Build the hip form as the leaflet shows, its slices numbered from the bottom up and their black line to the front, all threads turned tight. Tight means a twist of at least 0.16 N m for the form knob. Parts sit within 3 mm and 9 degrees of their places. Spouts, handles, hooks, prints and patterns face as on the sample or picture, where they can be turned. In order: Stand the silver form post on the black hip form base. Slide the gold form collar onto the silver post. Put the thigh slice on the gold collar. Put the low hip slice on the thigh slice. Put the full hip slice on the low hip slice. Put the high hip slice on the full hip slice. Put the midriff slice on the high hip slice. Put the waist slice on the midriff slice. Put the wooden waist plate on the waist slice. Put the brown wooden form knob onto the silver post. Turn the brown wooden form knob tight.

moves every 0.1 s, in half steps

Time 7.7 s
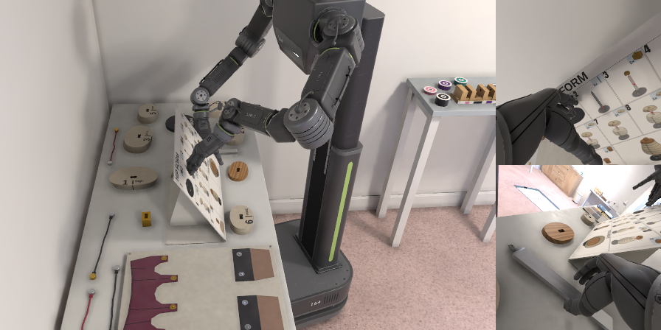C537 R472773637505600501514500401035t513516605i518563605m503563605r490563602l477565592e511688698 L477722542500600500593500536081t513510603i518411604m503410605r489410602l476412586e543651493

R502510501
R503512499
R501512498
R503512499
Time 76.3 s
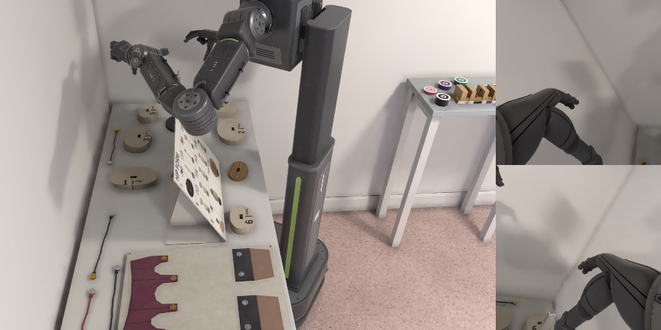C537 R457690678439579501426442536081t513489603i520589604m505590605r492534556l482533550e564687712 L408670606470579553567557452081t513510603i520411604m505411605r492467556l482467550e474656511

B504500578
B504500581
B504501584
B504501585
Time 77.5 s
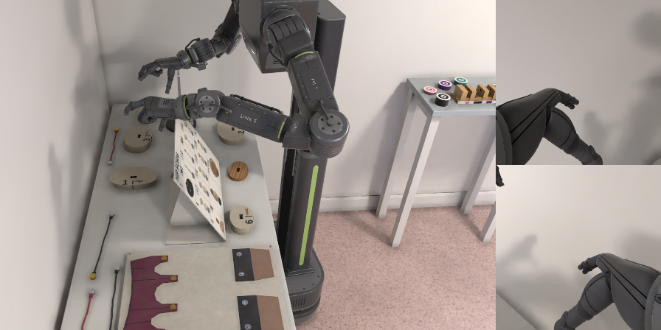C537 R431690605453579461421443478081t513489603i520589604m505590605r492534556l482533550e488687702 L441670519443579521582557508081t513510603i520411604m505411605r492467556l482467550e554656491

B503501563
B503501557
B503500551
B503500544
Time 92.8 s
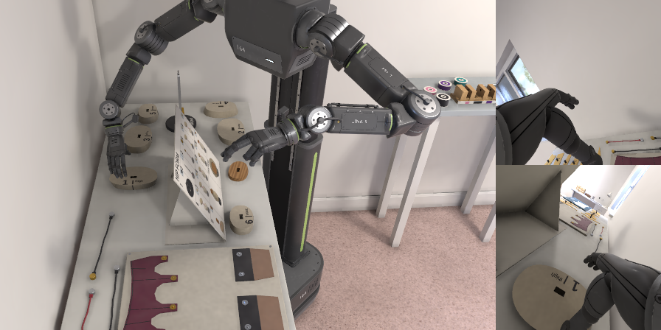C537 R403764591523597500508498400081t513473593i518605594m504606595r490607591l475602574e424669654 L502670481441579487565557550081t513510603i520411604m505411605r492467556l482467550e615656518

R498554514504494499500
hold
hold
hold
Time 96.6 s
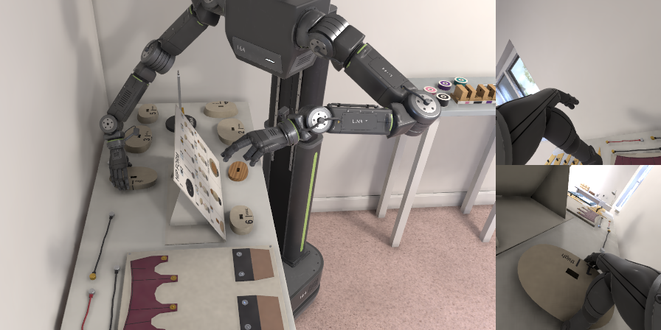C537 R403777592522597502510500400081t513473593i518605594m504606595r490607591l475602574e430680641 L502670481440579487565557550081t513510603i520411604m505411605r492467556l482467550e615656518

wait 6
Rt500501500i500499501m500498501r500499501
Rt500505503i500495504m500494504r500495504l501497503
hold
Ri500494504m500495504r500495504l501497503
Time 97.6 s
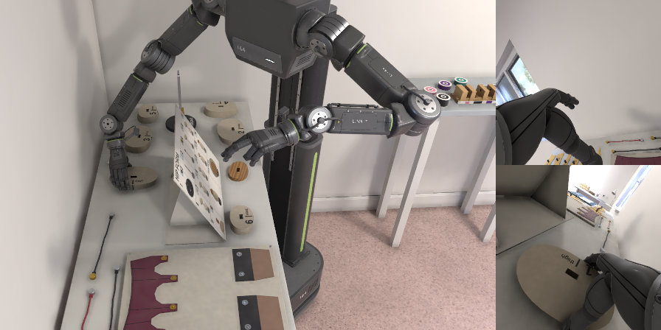C537 R403777592522597502510500400081t513476595i518602596m504601598r490602595l476599576e430680641 L502670481440579487565557550081t513510603i520411604m505411605r492467556l482467550e615656518

Rt500500501i500500499m500495504r500495503l500497503
Rt500497498i500501499m500495503r500495503l500497503
Rm500494503r500495503l500496503
Rm500494503r500495503l500496504
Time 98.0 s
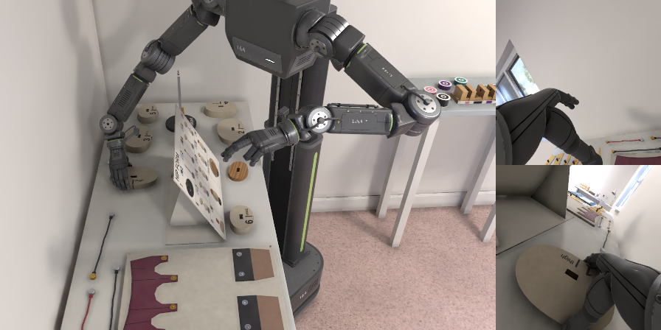C537 R403777592522597502510500400081t513474594i518603596m504595602r490597598l476595580e430680641 L502670481440579487565557550081t513510603i520411604m505411605r492467556l482467550e615656518

Rm500495503r500496503l500495504
Rm500495503r500495503l500495504
Rm500495502r500495502
Rt499501501i500499501m500499500r500498501
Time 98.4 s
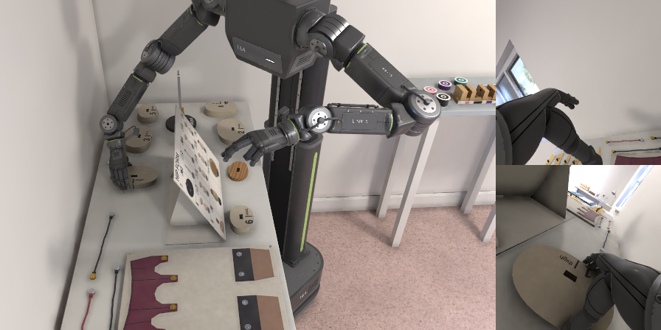C537 R403777592522597502510500400081t513473594i518603596m504591605r490591601l476590584e430680641 L502670481440579487565557550081t513510603i520411604m505411605r492467556l482467550e615656518

Rt500511506i500494503m500497500r500499500
Rt500520509i499489505m500494500r500498501
Rt501525510i499486505m500491501r500496501
Rt500522508m500489502r500495502
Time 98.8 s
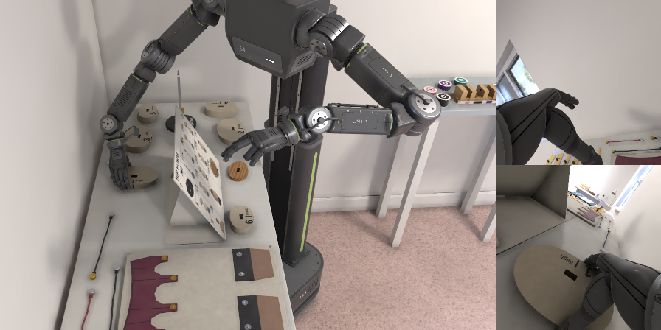C537 R403777592522597502510500400081t515481599i517596599m503591604r490592601l476590584e430680641 L502670481440579487565557550081t513510603i520411604m505411605r492467556l482467550e615656518

Rt499523507i500487505m500485502r500494502l500497502
Rt498523506
Rt496522506i500487505r500494502
Rm501485501l500499500
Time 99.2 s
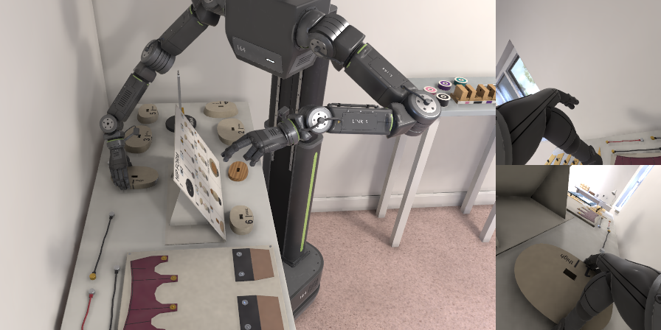C537 R403777592522597502510500400081t516482600i517597599m503591605r489590602l476588586e430680641 L502670481440579487565557550081t513510603i520411604m505411605r492467556l482467550e615656518

Rt494521505i500486505m501484501
Rt494521505r501493502l501500500
Ri501486505r501494502l500502499
Rt493519505
Rl500499500
hold
Rt493519504l500501500
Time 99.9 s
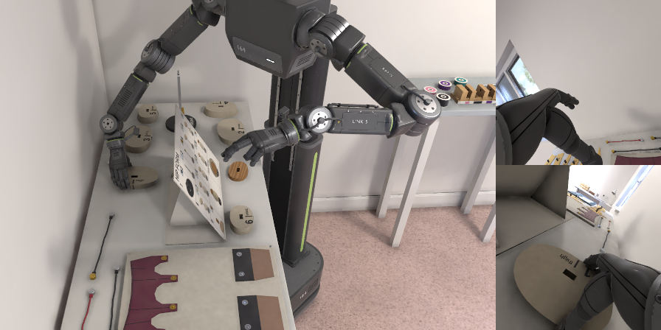C537 R403777592522597502510500400081t514481599i518596599m504590605r490591602l476588585e430680641 L502670481440579487565557550081t513510603i520411604m505411605r492467556l482467550e615656518

hold
Rt493518504r500493502
Rl500499501
hold
R502498502t492516504i500485505m501484502l500498501
R500480502
R500458502
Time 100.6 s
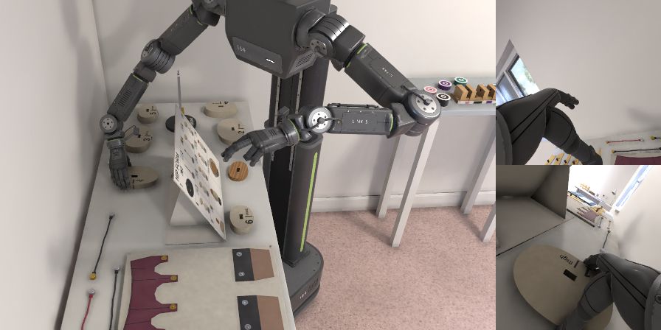C537 R403776592522597502510500400081t512481599i518596600m504590605r490590602l476588586e430680642 L502670480440579487565557550081t513510603i520411604m505411605r492467556l482467550e615656518

R500432502500498502500t494516504m501484501r501493502l500501500e465446565
R503416505500496500500e461434566
R508402513500488500500e460424568
R512392524500478498500t496516504l500497502e465418567
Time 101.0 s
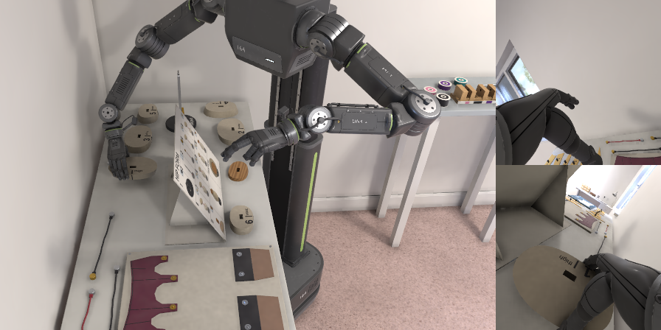C537 R403764593521598503512500401081t512481599i518596600m504590605r490590602l476589585e424670653 L502670481440579487565557550081t513510603i520411604m505411605r492467556l482467550e615656518

R516382535500466498500e469414566
R519376544500458498500t497516504l500497502e476412561
R520372550498454498500
R520372552498452498500
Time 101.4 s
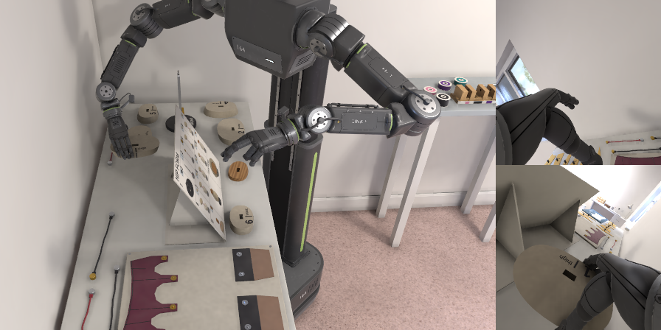C537 R406744599520598507532501405081t513481599i518596600m504590605r490590602l476588586e419655664 L502670481440579487565557550081t513510603i520411604m505411605r492467556l482467550e615656518

R520372552500452498500
R520372552500452498500
R522376552500452498500t496516504m500483501r500492502l501497501
R523380557500450498500
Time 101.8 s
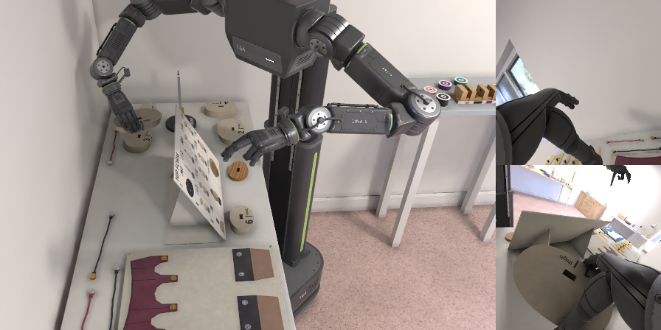C537 R409723608517598512557500418081t514481599i518596600m504590605r490590602l476587586e419642673 L502670481440579487565557550081t513510603i520411604m505411605r492467556l482467550e615656518

R526394565500450498500l500499501
R528410576500450498500l500502499
R534434591500452498500
R540456604500452498500l500499501
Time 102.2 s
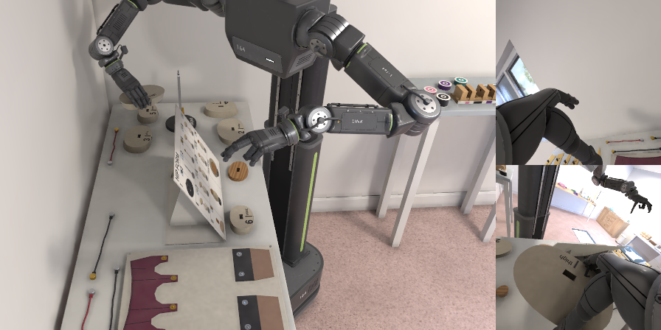C537 R413708620513598517577500437081t514481599i518596600m503590605r490589602l476588586e422631680 L502670481440579487565557550081t513510603i520411604m505411605r492467556l482467550e615656518

R544476615500452498500l501500500
R548488624502452498500
R550496628502452498500l500499501e537442536
R549496630502450498500
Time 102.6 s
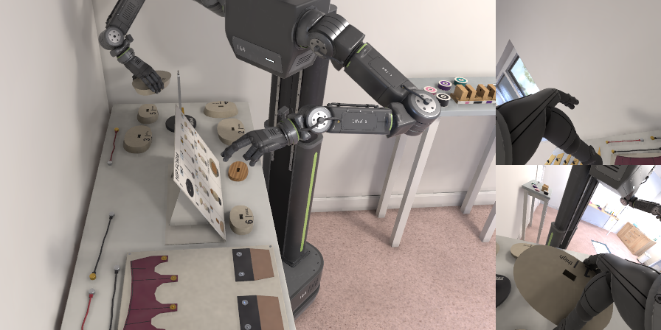C537 R421705639508598520592501460081t514481599i518596600m503590605r490589602l476588585e428620687 L502670481440579487565557550081t513510603i520411604m505411605r492467556l482467550e615656518

R549498630500450498500
R549498630500450498500
R551498630500452498500
R551498630500452498500
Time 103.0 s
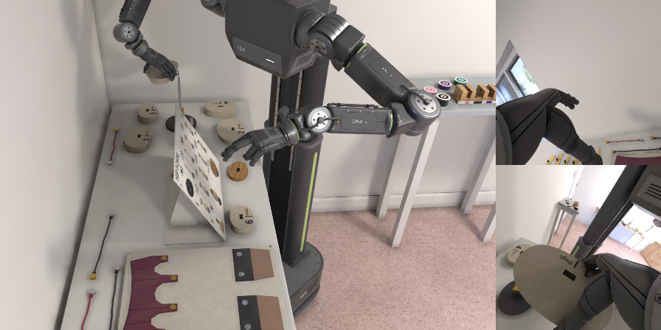C537 R429705661503598522599500487081t514481599i518596600m503590605r490589602l476588586e434610691 L502670481440579487565557550081t513510603i520411604m505411605r492467556l482467550e615656518

R548498626500454500500
R544500617502456500500t494516504m501483501r501492502l501498501
R533508593502466500500
R524518563502476498500
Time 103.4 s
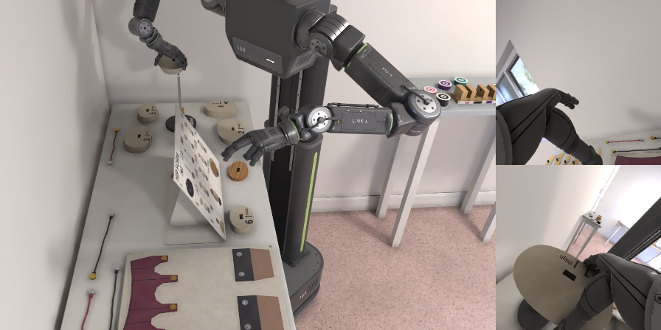C537 R435705678498598522600501509081t514481599i518596600m503590605r490589602l476587586e440601693 L502670481440579487565557550081t513510603i520411604m505411605r492467556l482467550e615656518

R512518536
hold
R501504506500498500500
hold
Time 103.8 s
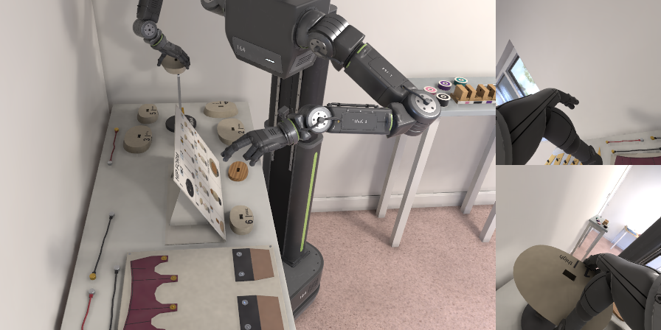C537 R437708684497598522599500517081t514481599i518596600m503590605r490589602l476587586e439601692 L502670481441579487565557550081t513510603i520411604m505411605r492467556l482467550e615656518

hold
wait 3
R502500498
hold
hold
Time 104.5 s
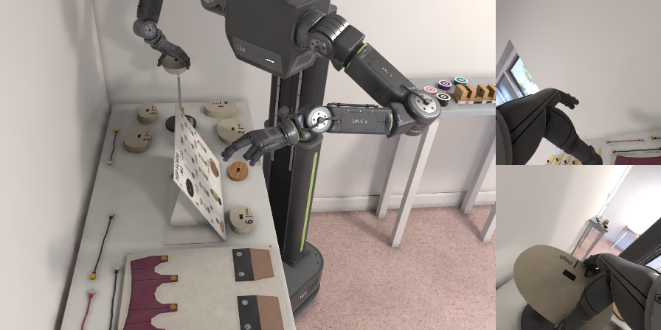C537 R437708684496598522599500517081t514481599i518596600m503590605r490589602l476587586e439601692 L502670481440579487565557550081t513510603i520411604m505411605r492467556l482467550e615656518

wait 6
R504500501500498500500
R506504501502496500500
R506506499
R506506499502496500500
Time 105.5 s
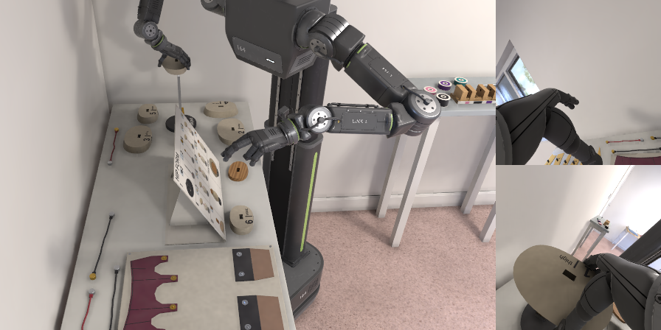C537 R438709684496597522598500518081t514481599i518596600m503590605r490589602l476587586e439602692 L502670481440579487565557550081t513510603i520411604m505411605r492467556l482467550e615656518

R507506497502496500500t493517504i500487504m502483501l500498501
R509508497502496500500
R509508497502496500500
R506508499502496500500
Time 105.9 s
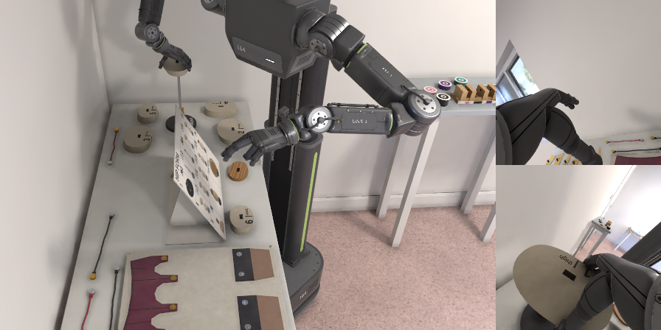C537 R439710684495597523598500520081t514481599i518596600m504590605r490589602l476587586e438603692 L502670481440579487565557550081t513510603i520411604m505411605r492467556l482467550e615656518

R504510499502496500500
R504512501
R502514500
R502514500
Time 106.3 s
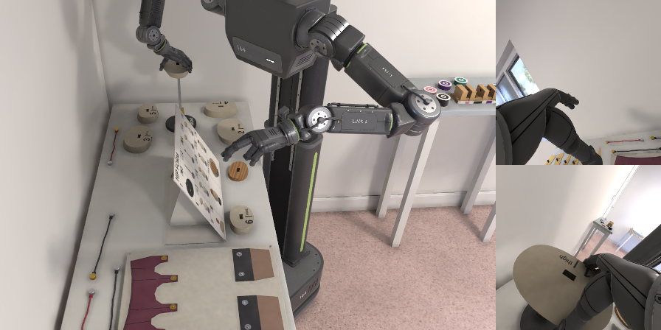C537 R439712683495597524598500522081t514481599i518596600m504590605r490589602l476587586e437605691 L502670481440579487565557550081t513510603i520411604m505411605r492467556l482467550e615656518

R502514500
R502512500
R502512500
R502514500
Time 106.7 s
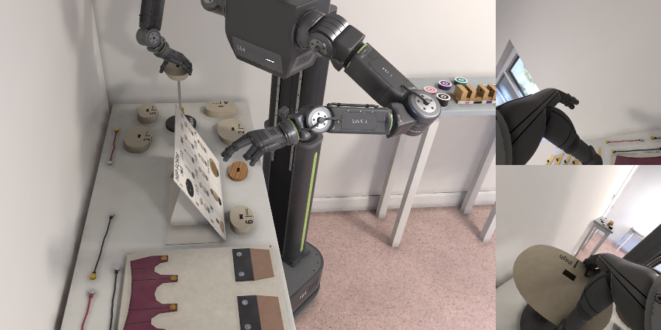C537 R439714683495597524598500522081t514481599i518596600m504590605r490589602l476587586e435607691 L502670481440579487565557550081t513510603i520411604m505411605r492467556l482467550e615656518

R502514500
R502514500
R502514500
R502514500
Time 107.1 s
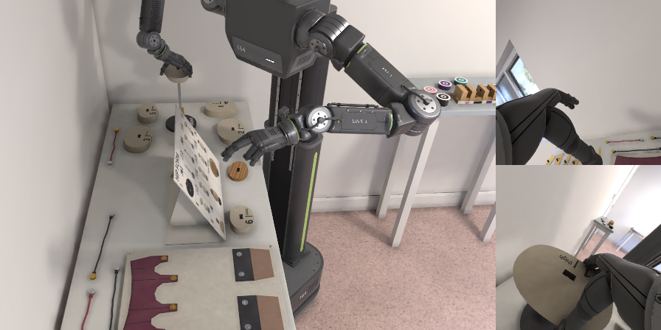C537 R439717683495597524598499522081t514481599i518596600m504590605r490589602l476587586e434609691 L502670481440579487565557550081t513510603i520411604m505411605r492467556l482467550e615656518

R502510500
hold
hold
hold
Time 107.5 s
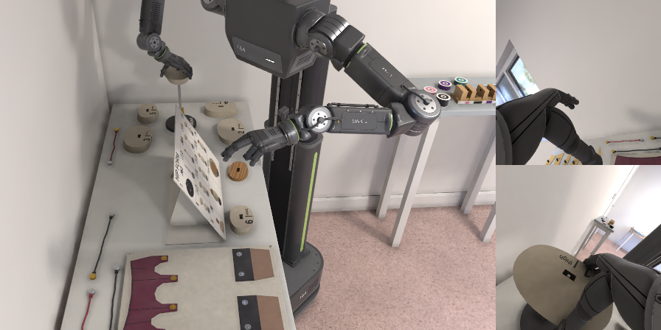C537 R439718683495597524598500522081t514481599i518596600m504590605r490589602l476587586e434610691 L502670481440579487565557550081t513510603i520411604m505411605r492467556l482467550e615656518

R500514500t495517504m500483501l500497501
R500530500
R500552500
R500564502l500500501
